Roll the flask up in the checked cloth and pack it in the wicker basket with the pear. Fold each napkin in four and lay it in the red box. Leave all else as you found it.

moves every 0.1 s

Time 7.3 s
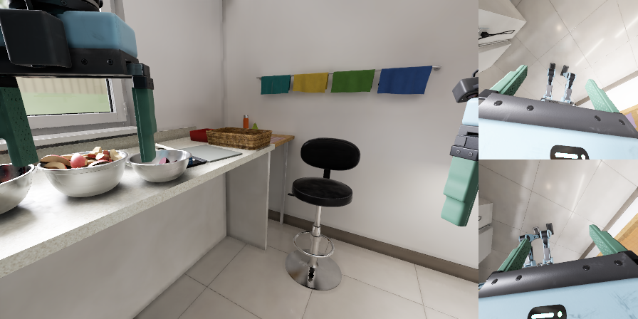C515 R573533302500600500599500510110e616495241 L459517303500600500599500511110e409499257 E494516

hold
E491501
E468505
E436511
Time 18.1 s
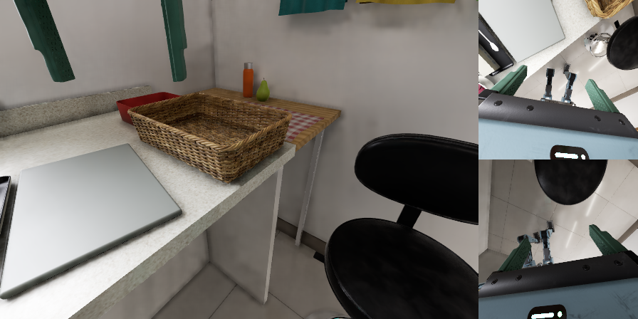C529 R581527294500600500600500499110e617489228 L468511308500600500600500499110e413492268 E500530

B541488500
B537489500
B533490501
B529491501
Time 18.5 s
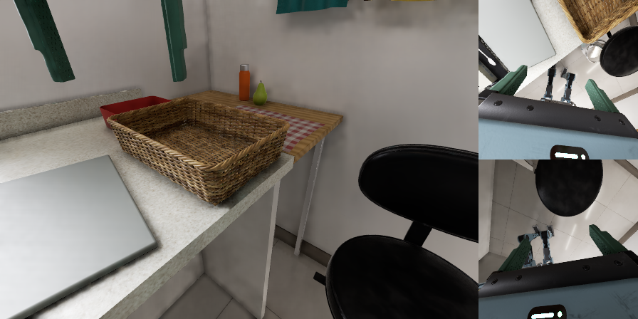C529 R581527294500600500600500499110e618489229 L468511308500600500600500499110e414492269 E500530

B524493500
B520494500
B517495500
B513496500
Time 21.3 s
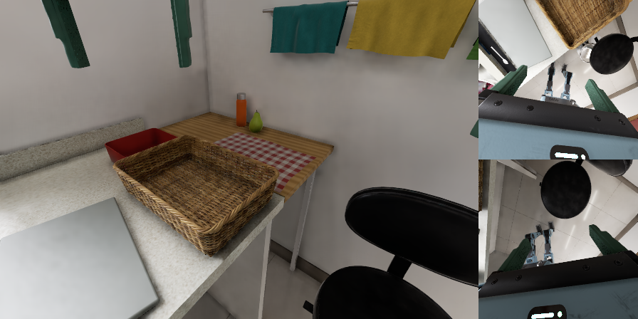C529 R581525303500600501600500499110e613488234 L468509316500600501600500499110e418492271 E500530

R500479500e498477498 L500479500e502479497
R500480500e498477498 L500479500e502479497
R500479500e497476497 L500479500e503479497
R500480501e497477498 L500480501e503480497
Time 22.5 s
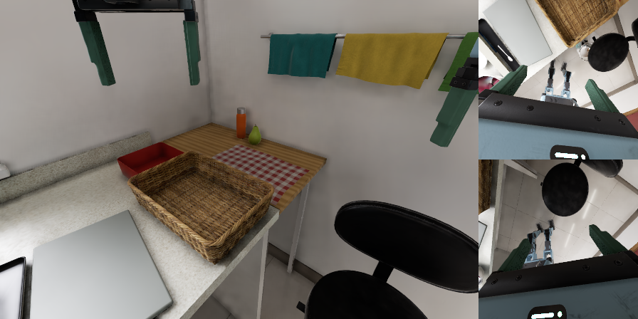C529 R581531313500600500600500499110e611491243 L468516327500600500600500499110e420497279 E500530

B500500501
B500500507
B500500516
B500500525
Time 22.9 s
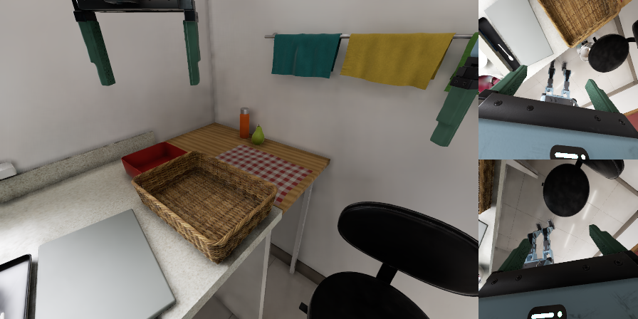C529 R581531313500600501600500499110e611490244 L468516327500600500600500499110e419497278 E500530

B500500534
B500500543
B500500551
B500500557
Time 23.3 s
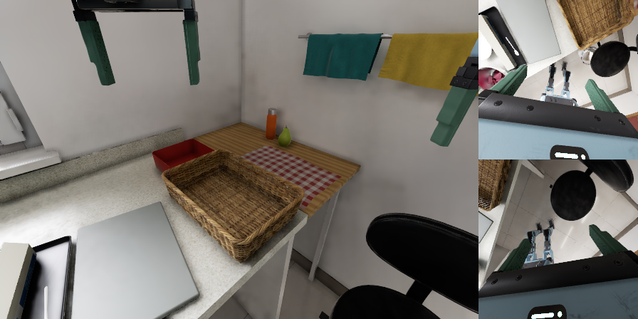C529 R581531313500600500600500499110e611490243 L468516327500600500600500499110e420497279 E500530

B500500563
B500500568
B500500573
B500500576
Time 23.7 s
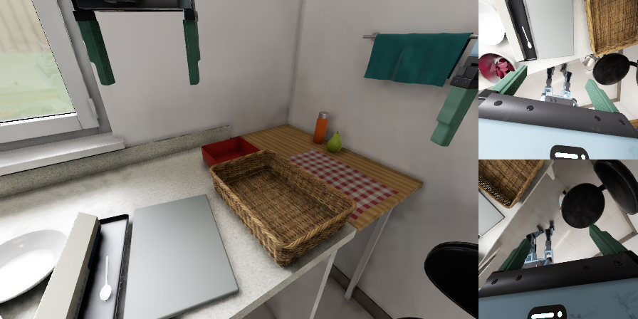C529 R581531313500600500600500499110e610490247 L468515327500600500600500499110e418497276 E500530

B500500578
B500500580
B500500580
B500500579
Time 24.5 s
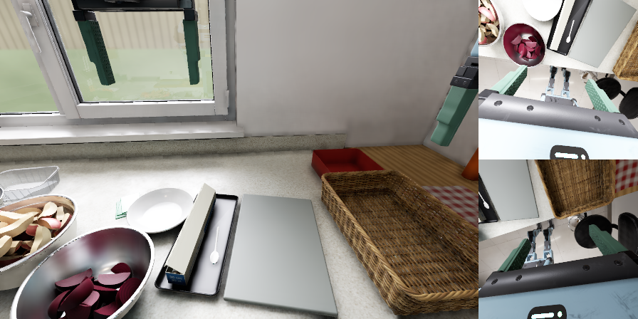C529 R581531313500600500600500499110e611490243 L468515327500600500600500499110e420497279 E500530

B500500558
B500500551
B500500543
B500500534
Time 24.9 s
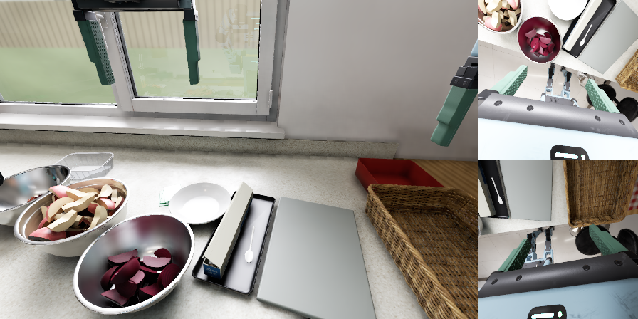C529 R581531313500600500600500499110e611490243 L468515327500600500600500499110e420496279 E500530

B500500526
B500500517
B500500507
B501499501
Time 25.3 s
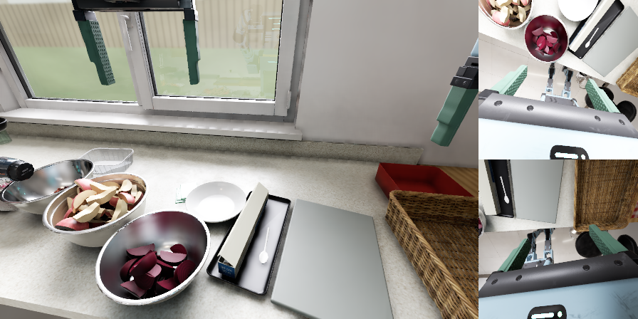C529 R581531313500600500600500499110e611490243 L468515327500600500600500499110e420496279 E500530

B503495499
B506490500
B508485500
B511480500
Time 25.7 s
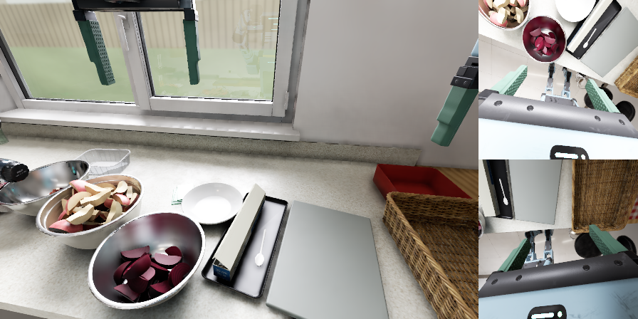C529 R581531313500600501600500499110e612490243 L468515327500600500600500499110e420496279 E500530

B513476500
B515474500
B517471499
B518468499
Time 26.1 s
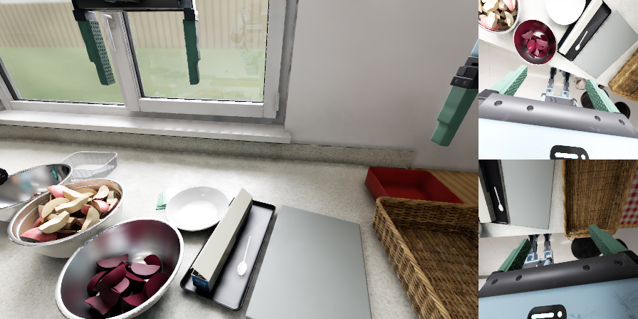C529 R581531313500600501600500499110e612490243 L468515327500600500600500499110e420497279 E500530

B519466500
B520464500
B520463499
B521463499
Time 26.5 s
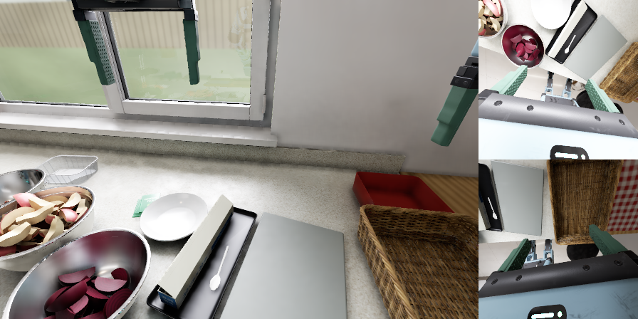C529 R581531313500600501600500499110e611490243 L468515327500600500600500499110e420496279 E500530

B521464499
B520465500
B519466500
B518467499
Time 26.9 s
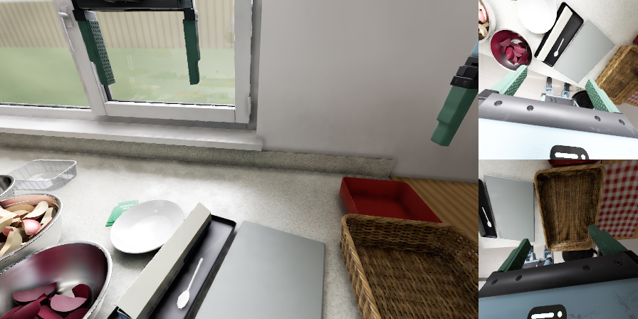C529 R581531313500600501600500499110e611490243 L468515327500600500600500499110e420496279 E500530

B517470499
B515473500
B513477500
B511481500
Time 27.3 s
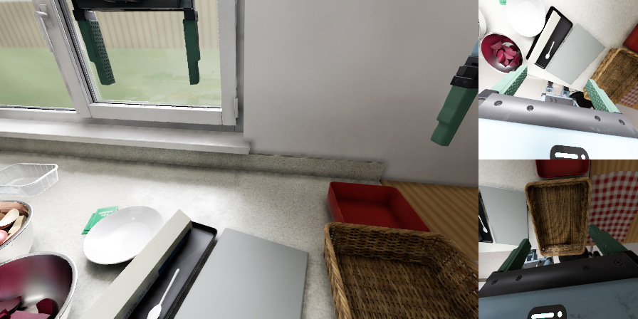C529 R581531313500600501600501499110e611490243 L468515327500600500600500499110e420496278 E500530

B509485500
B506489500
B503493499
hold
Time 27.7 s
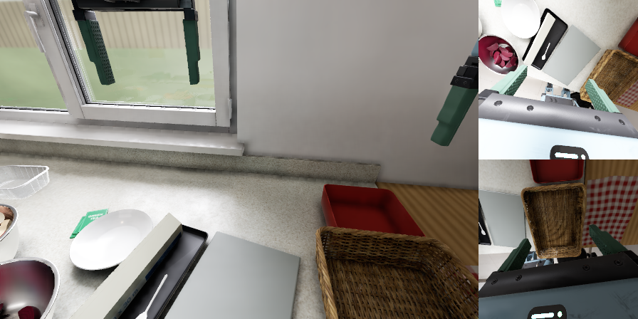C529 R581531313499600500600501499110e611490243 L468515327500600500600500499110e420496278 E500530

hold
hold
hold
hold
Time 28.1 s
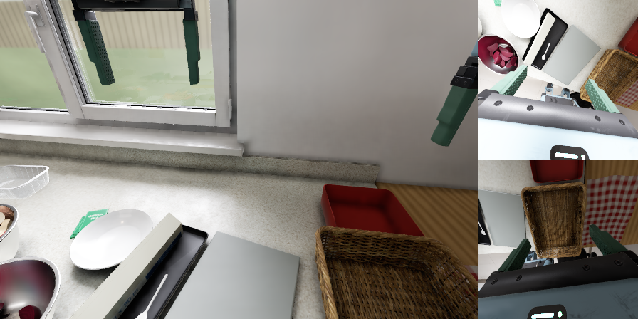C529 R581531313500600501600500499110e612490243 L468515327500600500600500499110e420496279 E500530

hold
hold
hold
E496501
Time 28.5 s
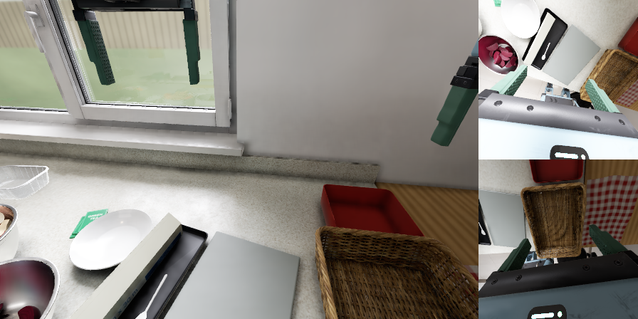C529 R581531313500600501600500499110e611490243 L468515327500600500600500499110e420496279 E500530

E480502
E453504
E421506
E391509
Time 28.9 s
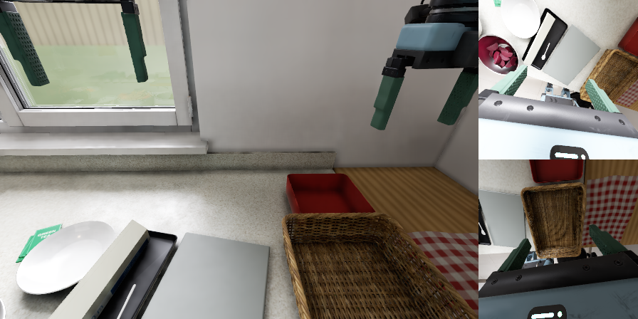C530 R560531329500600501598500521110e605490268 L447515318500600500598500522110e410496260 E487531

E367511
E354512
E352512
E361512
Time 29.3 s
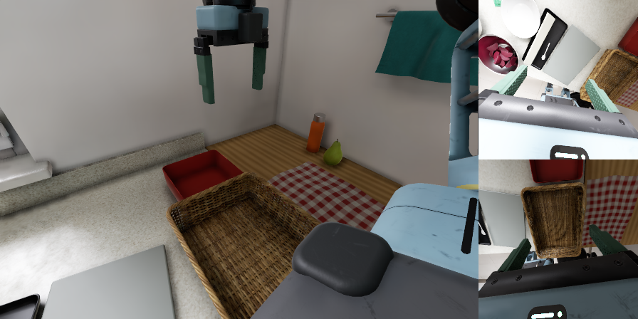C533 R488529346499600500567500574110e560489323 L403514271500600500567500575110e407495203 E451534

E380510
E408508
E443505
hold
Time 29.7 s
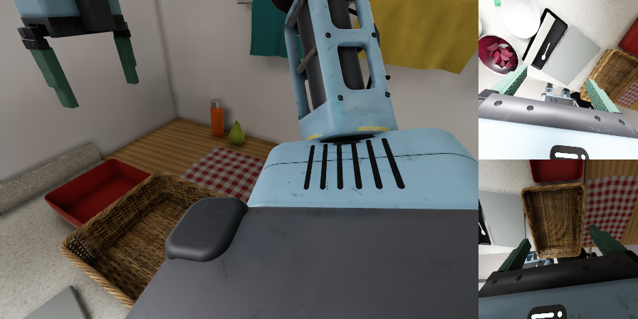C535 R443529334499600500534500594110e519488339 L393513232500600500534500594110e423494170 E429536

hold
hold
hold
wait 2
R502502505501502501500
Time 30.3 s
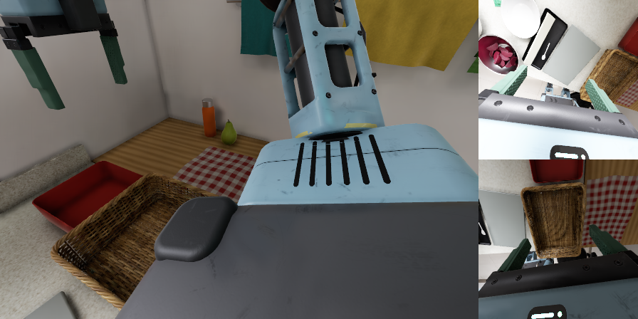C535 R441529333499600500532500595110e517488340 L393513230500600500532500595110e424494169 E428536

R504505512501504503500e509508510
R508508522502507505500e516512515
R511511531504510506497e522514515
R513513535505511507500
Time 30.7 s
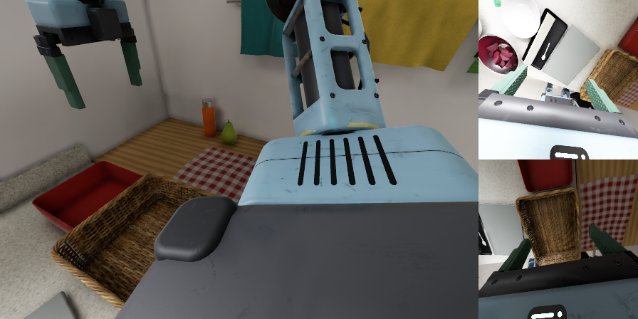C535 R444532342493600504542499591107e524492345 L393513230500600500532500595110e424494169 E428536

R512514535505512507500
R512514535505512507500
R511515536506512507497
R510515536506512507500
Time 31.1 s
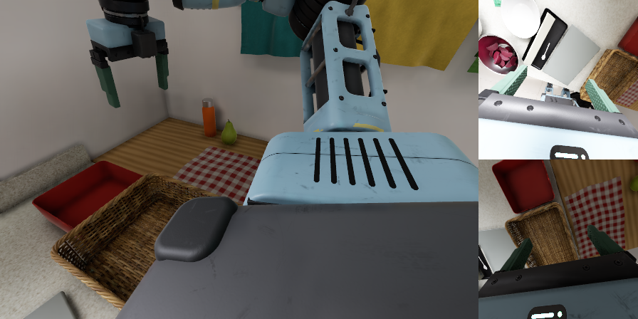C535 R450538358484598514558498581104e534500351 L393513230500600500532500595110e424494169 E428536

R510515535506511507500
R510516534506511507500
R510516534506511507500
R509516534506511507500
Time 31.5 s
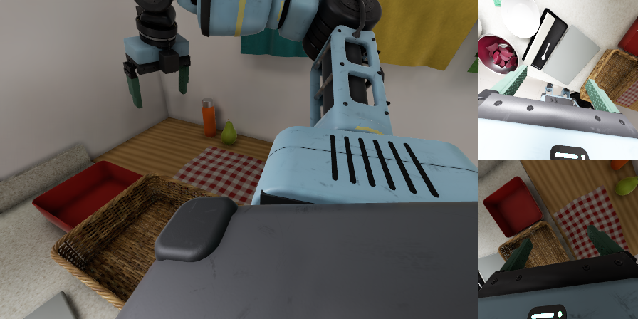C535 R454544371477594524570498572104e543510356 L393513230500600500532500595110e424494169 E428536

R508516534507511506496
R508516532507511506500
R508516531506510506500
R508517532507510506500
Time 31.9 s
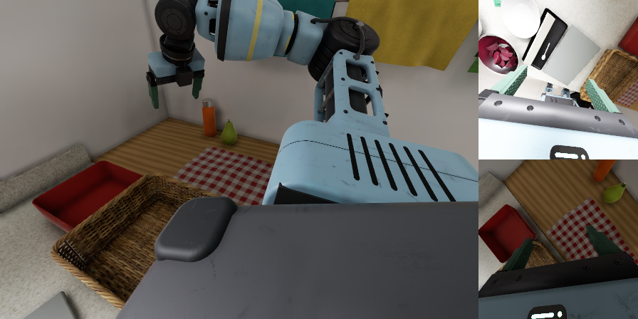C535 R458552387473588539582500557100e548521359 L393513230500600500532500595110e424494169 E428536

R508518532507511506500
R507518531508511505500
R506517530509510505496
R505518530509510505500
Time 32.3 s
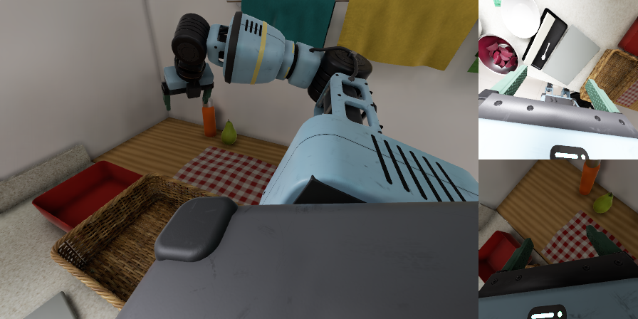C535 R462560401473580553590501544096e551533362 L393513230500600500532500595110e424494169 E428536

R505518530509510504500
R505519530510510503500
R504519530511510503497
R504520530512510503500
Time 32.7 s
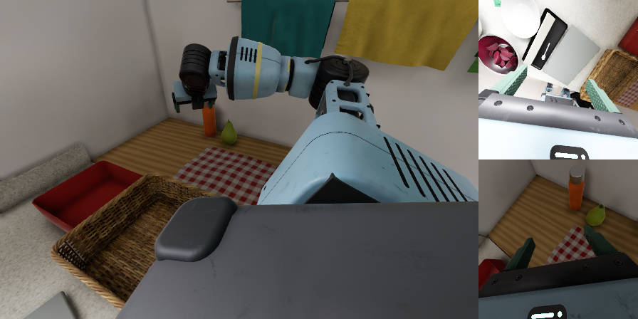C535 R463568413478572566595501531093e551536363 L393513230500600500532500595110e424494169 E428536

R504519529512510503500
R503520529512510502500
R502520529512510502497
R502520528513510501500
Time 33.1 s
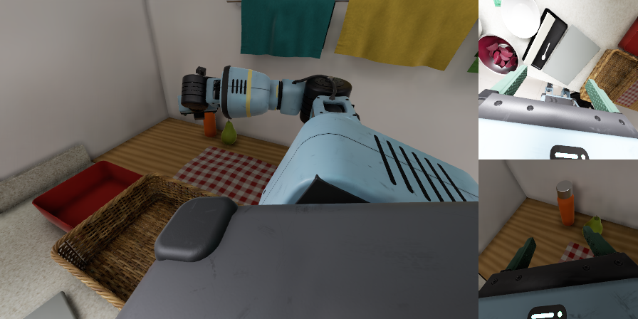C535 R465578428488556582599500514090e547547365 L393513230500600500532500595110e424494169 E428536

R502520528513510501500
R501520526513509501500
R500518523512508501500
R500513516509506500500
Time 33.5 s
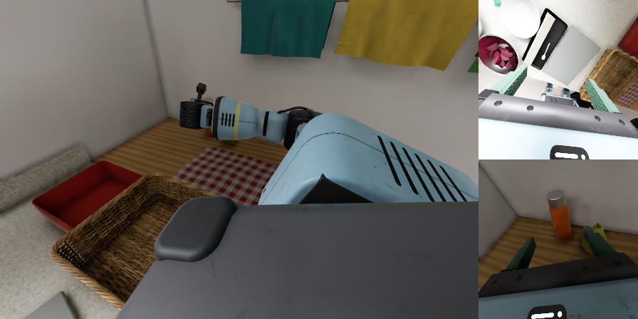C535 R466586439500540592600500500090e539566364 L393513230500600500532500595110e424494169 E428536

R500508510507504500497
R500504505504502500497
R500501501501501500500
hold
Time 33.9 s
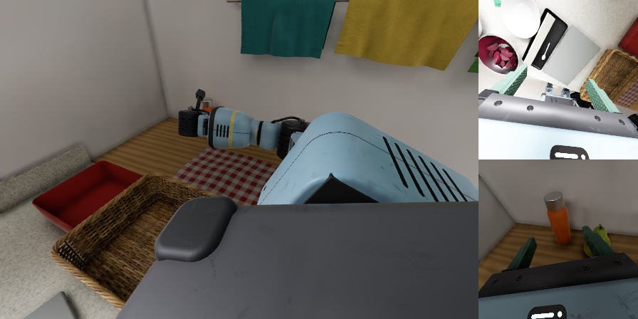C535 R466589442503534594600500496087e536570364 L393513230500600500532500595110e424494169 E428536

hold
hold
hold
R500502505
R500504511
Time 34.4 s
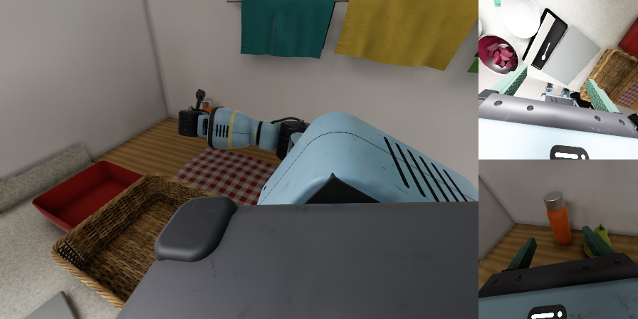C535 R466589443504534594600500496087e536571364 L393513230500600500532500595110e424494169 E428536

R501506518
R501508523500500500497
R500509524
R501509523
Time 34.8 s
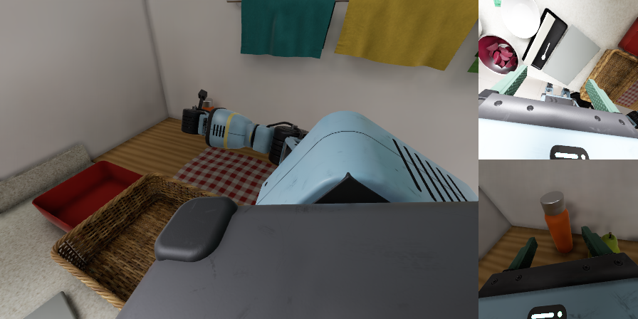C535 R466593453504534594600500496084e532574363 L393513230500600500532500595110e424494169 E428536

R501508524
R501508524
R500508523
R501508522
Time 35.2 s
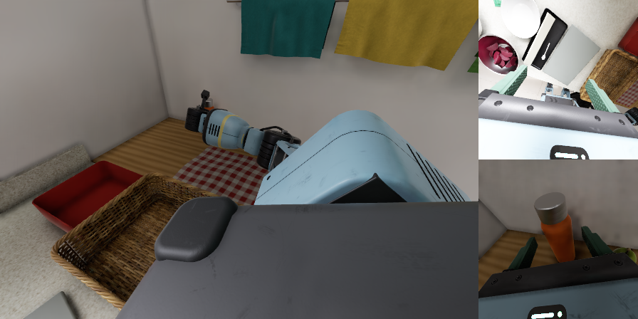C535 R467597464504534594600500496084e524577362 L393513230500600500532500595110e424494169 E428536

R501507519
R500505515
R500504510
R501502506
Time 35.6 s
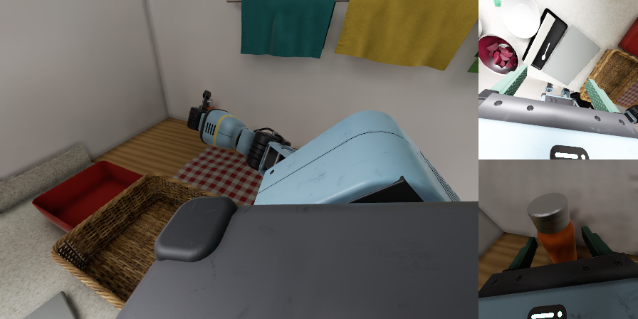C535 R467599470504534594600500496084e518577362 L393513230500600500532500595110e424494169 E428536

hold
hold
R500500500500500500478
hold
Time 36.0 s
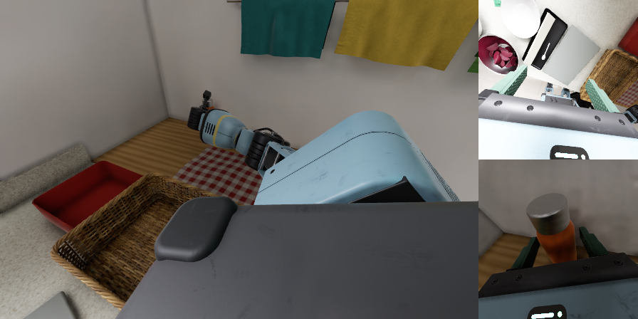C535 R467599470504534594600500496069e517577362 L393513230500600500532500595110e424494169 E428536

hold
hold
R500500500500500500488
hold
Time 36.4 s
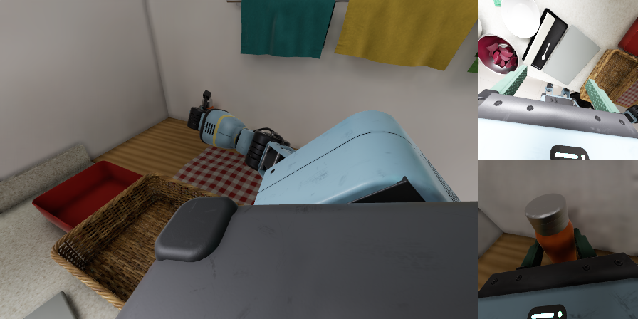C535 R467599470504534594600500496053e517577362 L393513230500600500532500595110e424494169 E428536

hold
hold
R500500500500500500490
R500500500500500500490
R500500500500500500490
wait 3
R500498500
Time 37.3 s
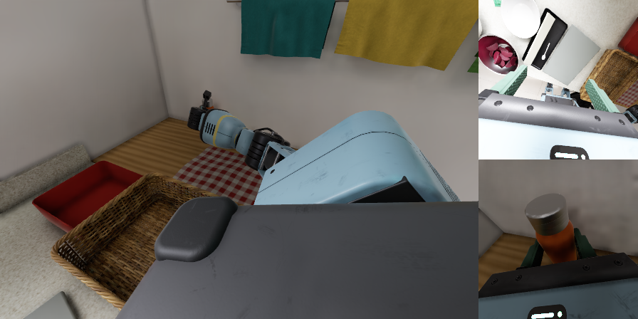C535 R467599470504534594600500496053e517577362 L393513230500600500532500595110e424494169 E428536

R500495499
R500490498500499500500
R500485495
R499481490499500500500
